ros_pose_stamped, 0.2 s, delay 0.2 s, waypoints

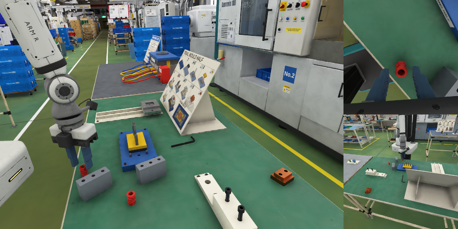R 313 181 42, 1 0 -100, 97 -24 1, 37. Base. Camera 598 -315 405, -4 91 -40, 100 2 -4
pose: {position: {x: 0.3129, y: 0.1812, z: 0.0419}, orientation: {x: 0.789, y: 0.615, z: 0.003, w: 0.001}}
gripper: {position: 0.0375}
base: {forward: 0.0000, left: 0.0000, turn_left: 0.000}

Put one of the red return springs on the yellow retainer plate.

pose: {position: {x: 0.3132, y: 0.1809, z: 0.0252}, orientation: {x: 0.789, y: 0.615, z: 0.003, w: 0.001}}
gripper: {position: 0.0004}
base: {forward: -0.0011, left: 0.0000, turn_left: 0.000}
